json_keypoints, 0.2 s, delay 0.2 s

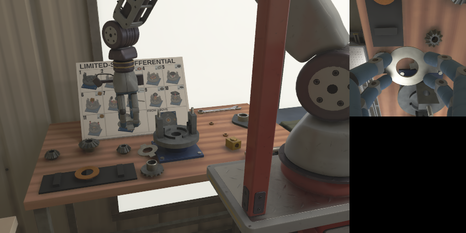R 624 362 152, 0 -1 -100, 100 1 0, 44, tips 19 -29 146, 18 31 147, -18 32 147, -18 -33 147. Base. Camera -237 421 496, 90 -21 -37, -24 -97 -2
{"arm": {"points": [624.4, 362.8, 272.1, 592.3, 361.4, 152.1, 656.2, 362.2, 152.1], "thumb": [18.6, -29.2, 146.4], "index": [18.4, 30.7, 146.7], "middle": [-18.4, 31.6, 146.9], "ring": [-18.4, -33.0, 146.7]}, "base": [0.0, 0.0, 0.000]}

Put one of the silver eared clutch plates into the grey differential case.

{"arm": {"points": [649.8, 270.6, 306.1, 625.2, 269.3, 186.1, 674.4, 269.9, 186.1], "thumb": [18.4, -19.5, 143.8], "index": [18.4, 14.0, 141.8], "middle": [-18.4, 13.9, 142.0], "ring": [-18.4, -15.7, 142.5]}, "base": [0.0, -0.1, 0.000]}
